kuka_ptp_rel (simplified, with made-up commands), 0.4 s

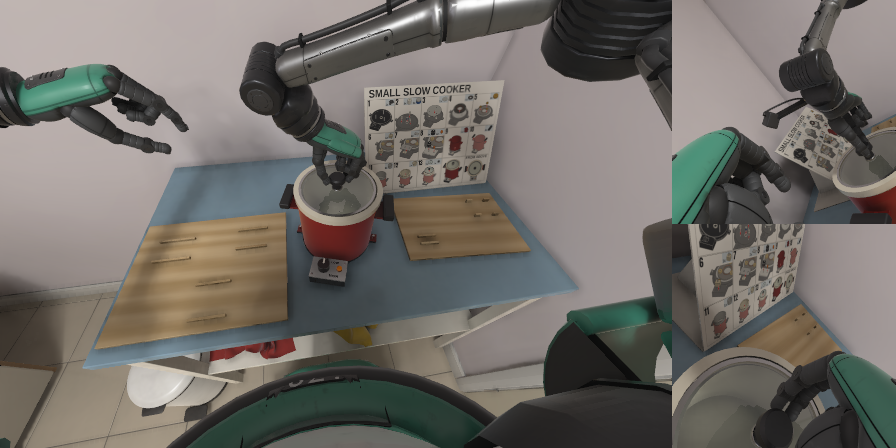R joints 119 14 -116 94 96 -103 149, 460 -75 211, 0 0 -100, 22 -98 0, 30, tips 16 24 124, 24 70 126, 6 68 125, -10 42 56, -22 41 51. L joints 31 45 2 108 107 -77 -39, 459 189 325, 21 -55 -81, -27 76 -59, 17, tips 15 -25 124, 15 -69 125, 7 -44 74, -10 -40 66, -22 -39 59. Torso joints 315. Base. Head -9 48. Camera 102 -12 514, 61 -10 -79, -16 -99 1

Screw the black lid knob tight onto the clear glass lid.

R: PTP_REL {A1 3.67, A2 9.15, A3 -0.60, A4 15.64, A5 -14.83, A6 12.38, A7 -22.39}
R: GRIP(39.5)
R: SET_thumb({thumb_x -0.5, thumb_y -5.2, thumb_z 0.3})
R: SET_index({index_x 0.1, index_y 5.9, index_z 0.1})
R: SET_middle({middle_x -0.1, middle_y 5.9, middle_z 0.3})
L: PTP_REL {A1 0.26, A2 0.05, A3 -0.05, A4 0.08, A5 0.01, A6 -0.01, A7 0.23}
L: GRIP(16.5)
SET_torso({t1 -1.3})
